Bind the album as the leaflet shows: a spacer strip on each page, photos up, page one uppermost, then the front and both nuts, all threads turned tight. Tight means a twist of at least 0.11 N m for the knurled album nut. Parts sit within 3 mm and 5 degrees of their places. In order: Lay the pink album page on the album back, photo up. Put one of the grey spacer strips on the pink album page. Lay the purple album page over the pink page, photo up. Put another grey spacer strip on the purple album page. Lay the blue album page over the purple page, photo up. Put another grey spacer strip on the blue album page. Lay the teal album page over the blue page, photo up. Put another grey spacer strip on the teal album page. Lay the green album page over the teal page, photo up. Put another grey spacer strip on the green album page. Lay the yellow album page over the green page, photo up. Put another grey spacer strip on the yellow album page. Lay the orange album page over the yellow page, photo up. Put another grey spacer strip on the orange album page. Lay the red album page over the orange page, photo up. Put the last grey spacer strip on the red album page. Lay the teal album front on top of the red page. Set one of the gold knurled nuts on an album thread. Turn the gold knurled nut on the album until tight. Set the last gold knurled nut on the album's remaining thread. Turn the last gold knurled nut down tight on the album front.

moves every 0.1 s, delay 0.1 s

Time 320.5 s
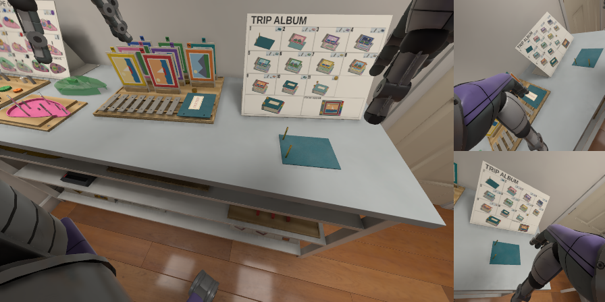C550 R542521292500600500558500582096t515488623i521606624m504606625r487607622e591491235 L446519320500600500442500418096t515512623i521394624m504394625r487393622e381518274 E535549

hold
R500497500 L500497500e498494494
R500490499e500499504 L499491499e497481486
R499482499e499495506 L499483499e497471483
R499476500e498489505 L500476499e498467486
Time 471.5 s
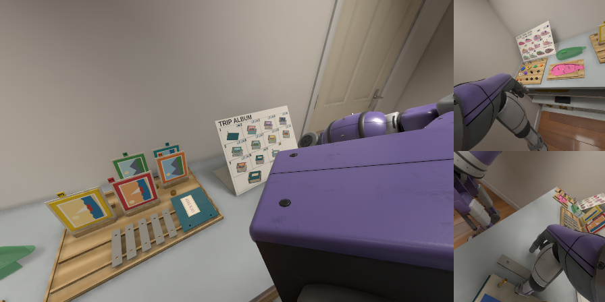C530 R547606336502600495417499444043t515506625i515584625m506543574r490540566e593517303 L417526161500600500591500458096t515512623i521394624m504394625r487393622e483516105 E435530

Rt500510500i500488500
Rt500510500i500488500
Rt500509500i500488500
Rt500509500i500495500
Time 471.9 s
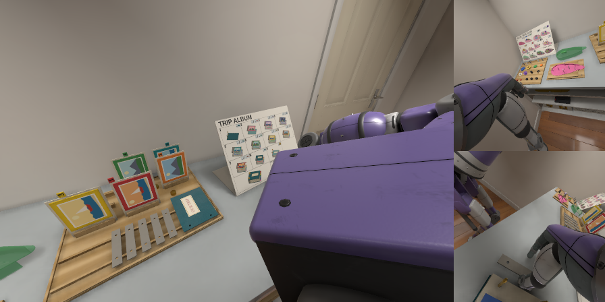C530 R547606336502600495417499444022t515519625i515568625m506543574r490540566e593517303 L417525161500600500591500458096t515512623i521394624m504394625r487393622e483516105 E435530

Rt500511500i500495500
Rt500502499i500496499
Rt500505498i501490498m500500498r500500498
Rt500503500i500499500m500501500r500500501
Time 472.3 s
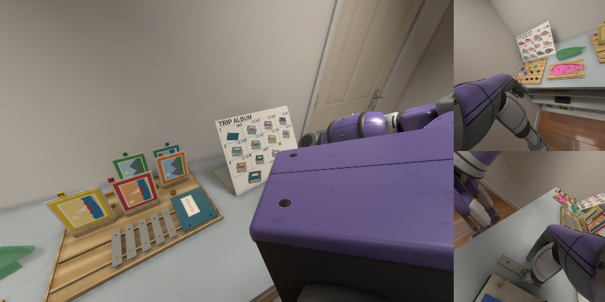C530 R547606336502600495417499444010t515528624i515561625m506543574r490540566e593517303 L417526161500600500591500458096t515512623i521394624m504394625r487393622e483516105 E435530

Rt500502500i500501500m500500501r500500501
Rt500505499i500497499m500500499r500500499
Rt500502500i500502500m500499500r500500501
Ri500500501r501500500
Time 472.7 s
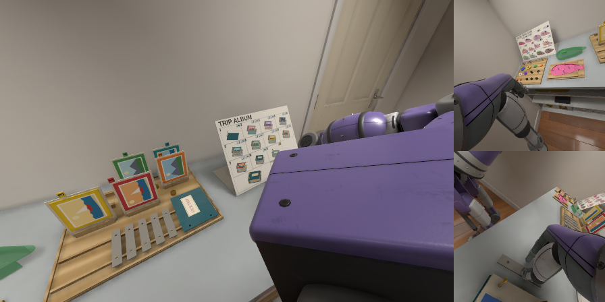C530 R547606336502600495417499444003t515532623i516557624m506544574r490540565e593517303 L417526161500600500591500458096t515512623i521394624m504394625r487393622e483516105 E435530

Rt500504499i500497499m500500498r500500498
Rt500499501i500502501m500500501r499500500
Rt500499501m500500501r500500501
hold
hold
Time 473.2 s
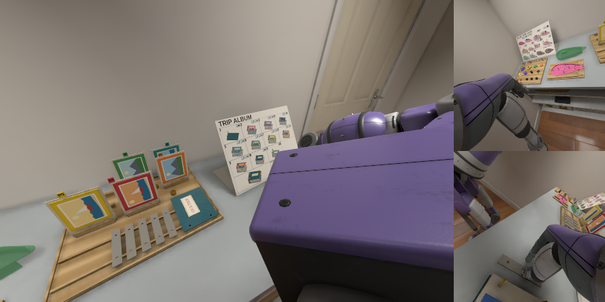C530 R547606336502600495417499444004t515532624i516560625m506543574r490540566e593517303 L417526161500600500591500458096t515512623i521394624m504394625r487393622e483516105 E435530

hold
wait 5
R500510499
R501518499
R501516500
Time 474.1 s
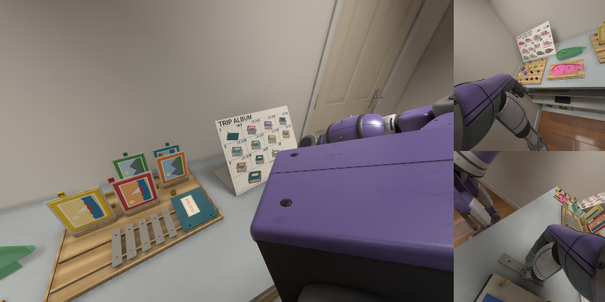C530 R547609336502600495417499444005t515532625i516561626m506543574r491540566e593518304 L417526161500600500591500458096t515512623i521394624m504394625r487393622e483516105 E435530

R501510500
hold
hold
Ri499501500
hold
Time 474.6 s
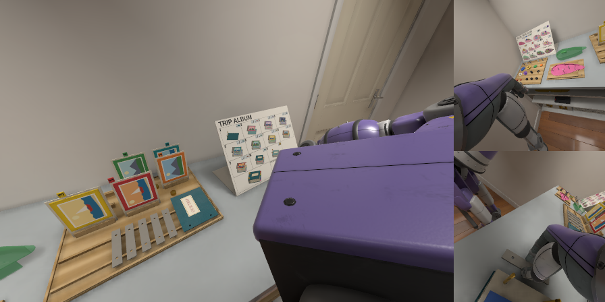C530 R547612336502600495417499444005t515532625i516561626m506543574r491540566e592520305 L417526161500600500591500458096t515512623i521394624m504394625r487393622e483516105 E435530

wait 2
Rt500504500i500497500
Rt500506500i501495500
Rt500501500i501494500
Ri501493499
Ri501492499
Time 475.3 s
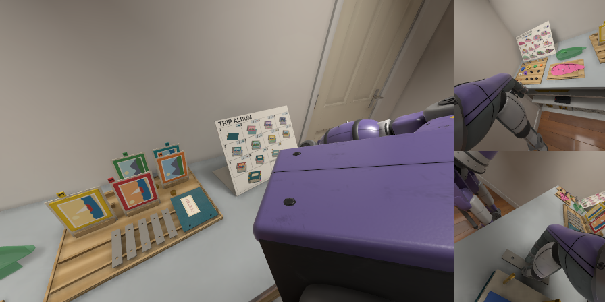C530 R547612336502600495417499444003t515533625i516558626m506543574r491540566e592520305 L417526161500600500591500458096t515512623i521394624m504394625r487393622e483516105 E435530

Rt500505499i500496499
Rt501510497i501493497m500500498r500500498
Rt501512497i502492497m500500497r500500497
Rm500500497
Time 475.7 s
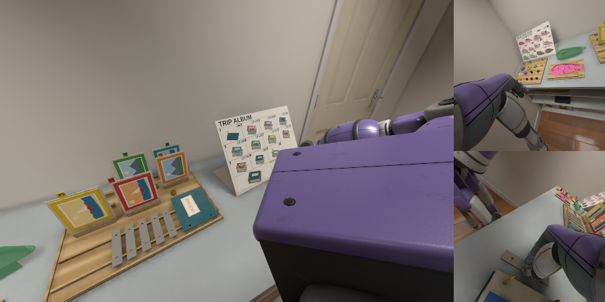C530 R547612336502600495417499444000t515536624i516555626m506543573r491540565e592520305 L417526161500600500591500458096t515512623i521394624m504394625r487393622e483516105 E435530

R500500500m500500497r500500497
R500499500m500500497r500500497
R500496500m500500497
R500492500m500500497r500500497
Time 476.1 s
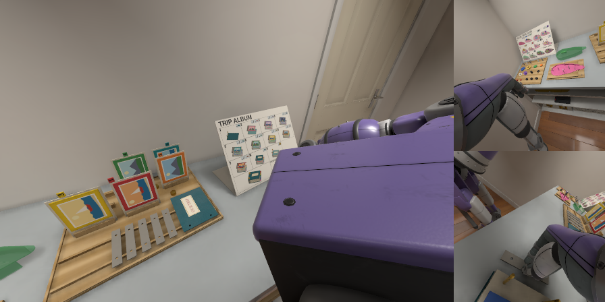C530 R547612336503600495417499444000t515537624i517555626m506543569r491540561e592520305 L417525161500600500591500458096t515512623i521394624m504394625r487393622e483516105 E435530

R500490500
R500490500m500500497r499501497
R500494500
Rm500500497r500501498
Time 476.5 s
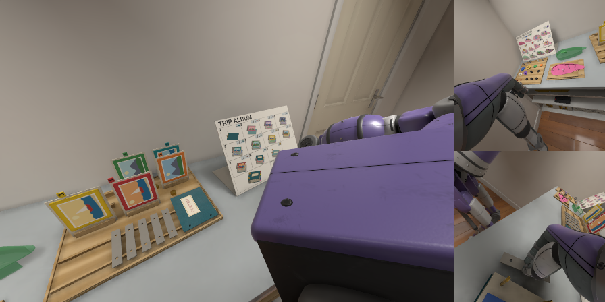C530 R547608336503600496417500444000t515537624i517555626m506543566r490541558e593518304 L417525161500600500591500458096t515512623i521394624m504394625r487393622e483516105 E435530

hold
R500500500m500501498r500501499
R500498500
R500490500
R500481500
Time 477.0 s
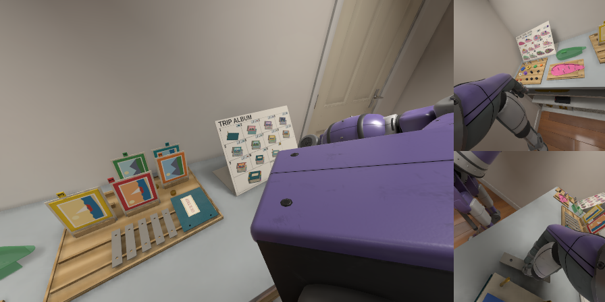C530 R547607336502600495417499444000t515537624i517555626m506544563r490542556e593518303 L417525161500600500591500458096t515512623i521394624m504394625r487393622e483516105 E435530

R500477500
R501476500
R503478503499500499500
R506481507498502499500
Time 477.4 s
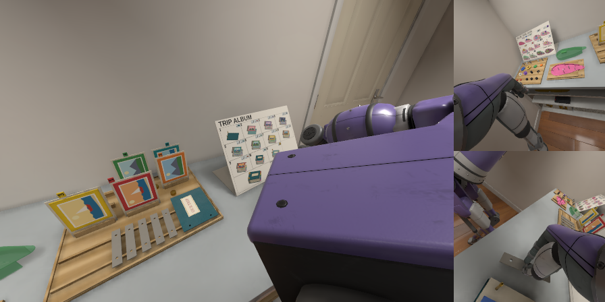C530 R547598336503600496417500444000t515537624i517555626m506544563r490542556e593514300 L417526161500600500591500458096t515512623i521394624m504394625r487393622e483516105 E435530

R512488512496504498500
R516495515495504497500
R515499515496504497500
R512500512497504498500
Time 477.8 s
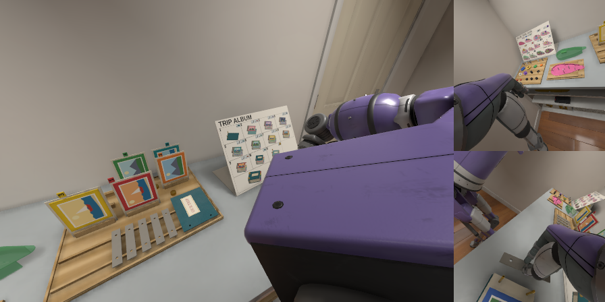C530 R552592341505599490415499447000t514537624i517555626m506544563r490542556e592513301 L417526161500600500591500458096t515512623i521394624m504394625r487393622e483516105 E435530

R507500506498502499500
R502500502
hold
hold
